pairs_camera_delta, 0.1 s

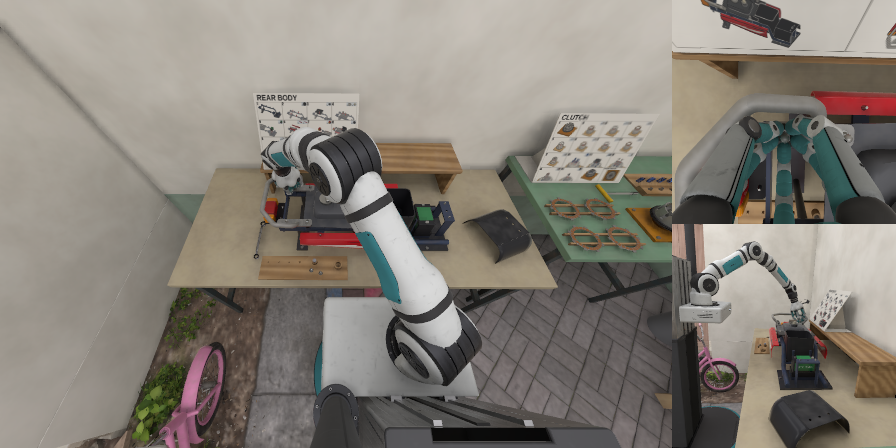R -190 -168 952, 0 19 98, 60 78 -15, 16, tips 0 -15 147, 16 -5 146, 10 14 146, -10 14 147, -14 -5 146. Base. Head 0 57. Camera 906, 0 -54 -84

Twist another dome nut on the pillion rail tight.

position x=+0 y=+0 z=+0 grip=-5 thumb thumb_x=+0 thumb_y=+5 thumb_z=+0 index index_x=-4 index_y=+1 index_z=+0 middle middle_x=-3 middle_y=-4 middle_z=+0 ring ring_x=-1 ring_y=+1 ring_z=+0 little little_x=+4 little_y=+2 little_z=+0 | base forward=+0 left=+0 turn_left=+0.0
